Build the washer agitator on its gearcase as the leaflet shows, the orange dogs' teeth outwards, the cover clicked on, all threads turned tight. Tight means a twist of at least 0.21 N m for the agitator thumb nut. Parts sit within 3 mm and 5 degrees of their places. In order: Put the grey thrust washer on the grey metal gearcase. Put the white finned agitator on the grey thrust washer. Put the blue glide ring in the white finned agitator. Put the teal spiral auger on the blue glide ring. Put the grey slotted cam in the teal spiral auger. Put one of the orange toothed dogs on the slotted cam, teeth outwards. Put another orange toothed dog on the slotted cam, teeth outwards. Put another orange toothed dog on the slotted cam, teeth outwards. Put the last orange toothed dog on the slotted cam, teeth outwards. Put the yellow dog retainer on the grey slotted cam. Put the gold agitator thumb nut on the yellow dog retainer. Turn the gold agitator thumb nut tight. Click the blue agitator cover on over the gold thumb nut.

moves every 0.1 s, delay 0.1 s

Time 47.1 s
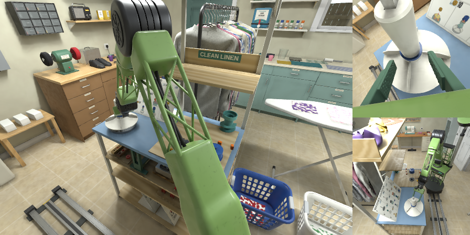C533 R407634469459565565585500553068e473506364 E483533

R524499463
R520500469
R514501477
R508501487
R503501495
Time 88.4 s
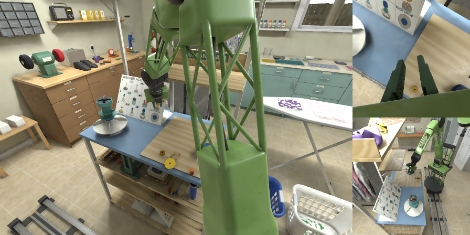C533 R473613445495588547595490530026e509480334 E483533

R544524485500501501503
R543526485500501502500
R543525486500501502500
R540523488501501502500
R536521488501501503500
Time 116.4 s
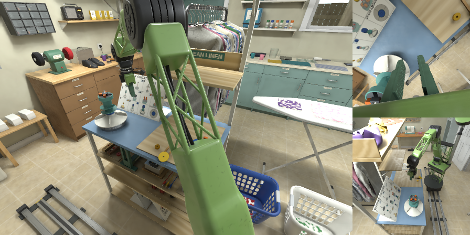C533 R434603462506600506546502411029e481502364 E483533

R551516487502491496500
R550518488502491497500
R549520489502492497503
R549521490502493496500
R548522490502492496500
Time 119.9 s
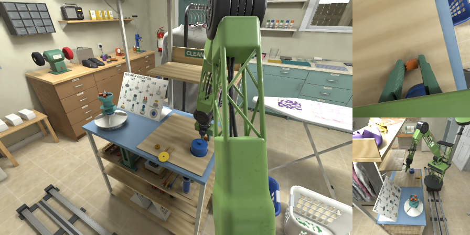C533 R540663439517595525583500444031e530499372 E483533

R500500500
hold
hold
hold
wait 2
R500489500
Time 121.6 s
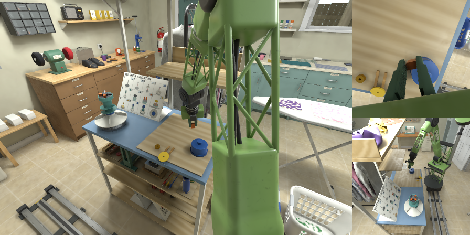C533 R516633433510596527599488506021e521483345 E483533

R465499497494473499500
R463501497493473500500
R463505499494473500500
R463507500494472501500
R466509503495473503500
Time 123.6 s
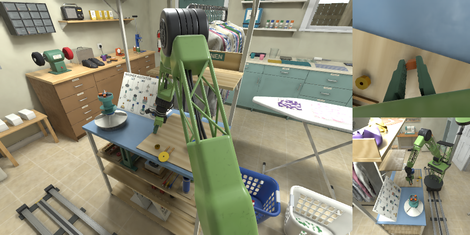C533 R459661452469595499497500600021e499511382 E483533

R500503499
R500506499
R500506500
R500503500
hold
hold
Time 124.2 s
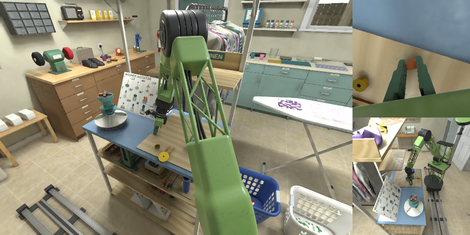C533 R459663452469595499498500600021e499512384 E483533

R500500500500500500514
hold
hold
hold
R500495500
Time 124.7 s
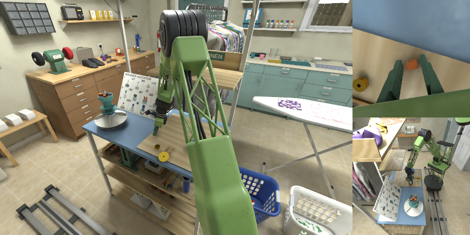C533 R459663452469595499498500600035e499512384 E483533

R500484499
R504474492500503500500
R510468482499509499500
R514465474497517497500
R514464471496524496500
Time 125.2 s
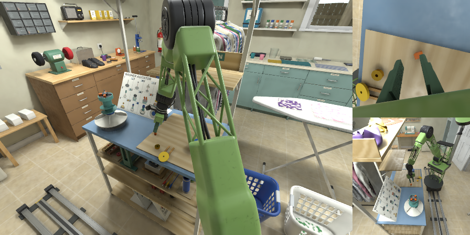C533 R462651447471596501508501600035e501505375 E483533

R511467476496526495500
R506472486495526495500
R499478495495526496497
R493483505496525496500
R489485512496525496500
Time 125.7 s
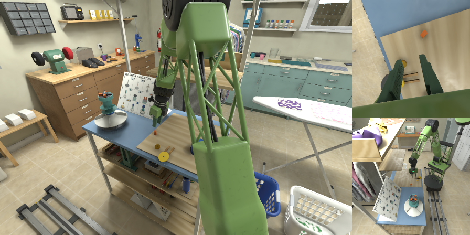C533 R465635438480598506554506584032e504492358 E483533

R485491520496525495500
R481495525496525495500
R482503526496527496500
R488512521496528496500
R497523514496529495500
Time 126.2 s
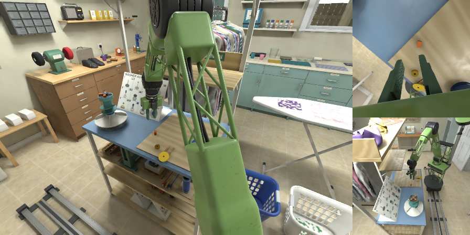C533 R457633450491599505588506547032e496496362 E483533

R505537506496529495500
R510540501497525496500
R511535497498518497500
R509523495498510499500
R505511497499504500500
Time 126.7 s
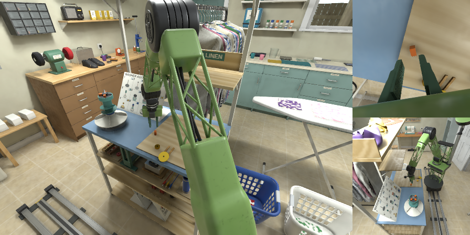C533 R460651451500600500600500504032e491506374 E483533

R502503499
hold
hold
hold
R500507500500499500500
R500515500500499500494
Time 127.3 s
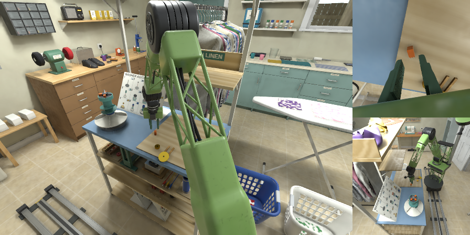C533 R461653451500600500600500502032e491507375 E483533

R500518500
R500517500500500500492
R501515500
R500513500
R500507500
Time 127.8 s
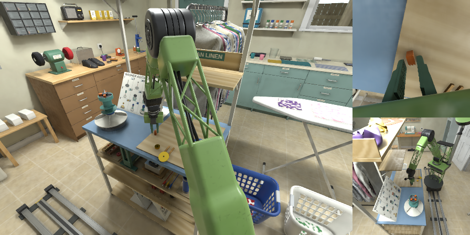C533 R461661451500600499600500503023e489512380 E483533

hold
hold
R500499500500500500477
hold
R500500500
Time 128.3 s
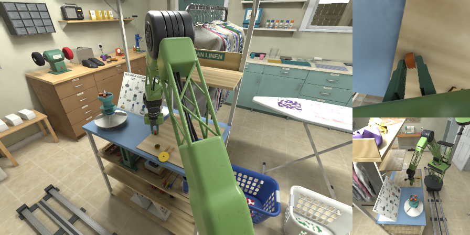C533 R461663451500600499600500503018e489513381 E483533

hold
hold
hold
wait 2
R500490500
R498479501500499500500
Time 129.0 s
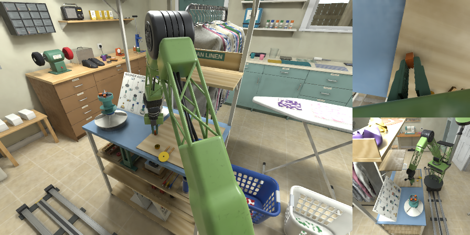C533 R461663451500600499600500503013e489512380 E483533

R490469503500494500500
R482465507500488500500
R474461510500482500500
R470461512500477500500
R467464514500475500500
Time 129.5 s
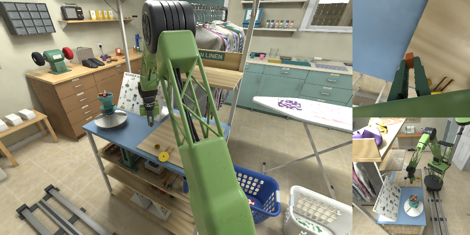C533 R454646454500600500598500521013e488507374 E483533

R466464515500474500500
R465467515500472500500
R466470515500471500500
R467474514500471501500
R468476515500471501500
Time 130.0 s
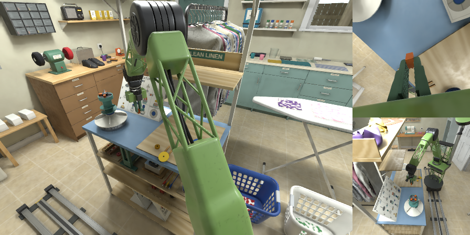C533 R435627462500600500575500567013e481508371 E483533

R467478516500471500500
R465479517500471500500
R465481518500471500500
R466483518500471500500
R466485517500472500500
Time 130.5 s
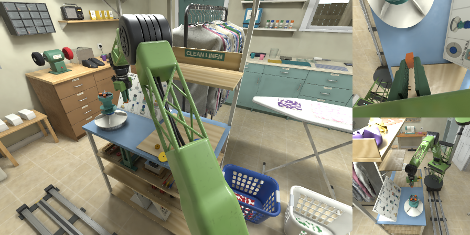C533 R415613472501600499522501598013e469518377 E483533

R467486519500474501500
R463486521500478501500
R460487523501483500500
R464491522501486500500
R474495518500489500500
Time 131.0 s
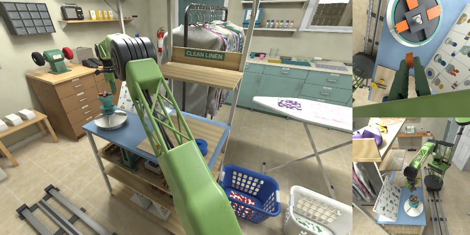C533 R397605482501600500482501598013e458532385 E483533

R485498511500494501500
R494500505
R499499501
hold
R500501500
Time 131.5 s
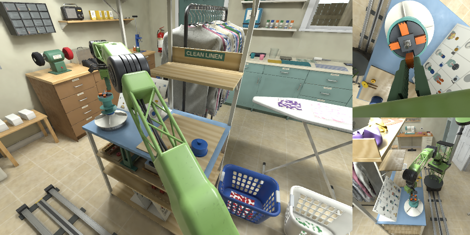C533 R389603487500600500472500596013e453543390 E483533

hold
hold
R500501500
R500503501
R500504501
R500505500
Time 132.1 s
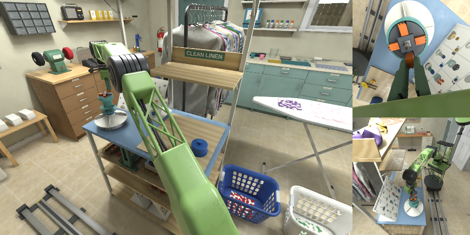C533 R389604487500600500472500596013e453543391 E483533

R500505499
R500506500
R500506500
R500506500
R499505500
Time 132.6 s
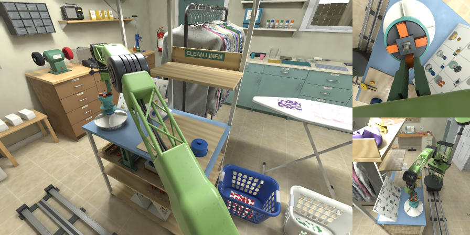C533 R389608487500600500472500596013e453543391 E483533

R499505500
R500506500
R501505500
R500505500
R500506500
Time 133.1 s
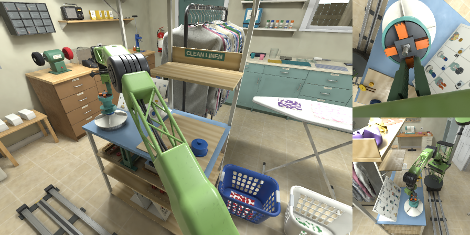C533 R389611487500600500472500596013e453543391 E483533

R500505500
R500502500
hold
hold
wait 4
R499501500500500500510
